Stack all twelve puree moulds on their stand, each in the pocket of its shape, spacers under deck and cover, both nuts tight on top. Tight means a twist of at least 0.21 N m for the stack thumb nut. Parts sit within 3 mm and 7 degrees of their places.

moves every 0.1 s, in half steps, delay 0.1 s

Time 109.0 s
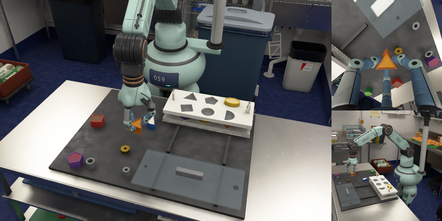C538 R487643431500600497401499488025t500480646i517510646m482511646e497545508

R590480597502492499500
R590480597503492500500
R589480596503494500500
R590484597503494498500
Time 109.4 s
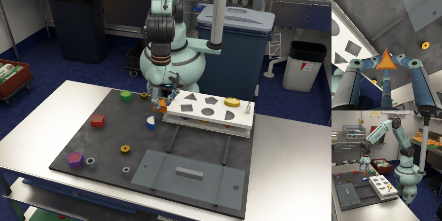C538 R504639449499600497401499484025t500480646i517510646m482511646e506530524

R588490594503494498500
R586504592502494499500
R576520583502494499500
R558538562
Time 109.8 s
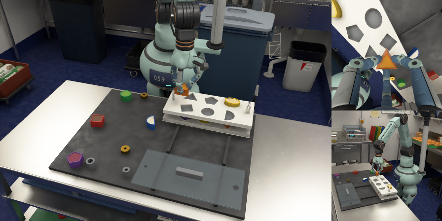C538 R522640469500600497402499479025t500480646i517510646m482511646e511523537

R535548536
R518542517
R506526505
R501512502
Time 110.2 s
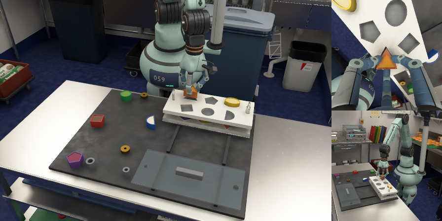C538 R527648474500600498402500479025t500480646i517510646m482511646e513524535

hold
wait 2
R500500500
R500500500500498500500
hold
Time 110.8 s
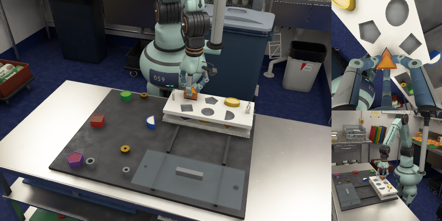C538 R527649474500600498402500478025t500480646i517510646m482511646e513524535

hold
R500504500
R500506500
R500506500
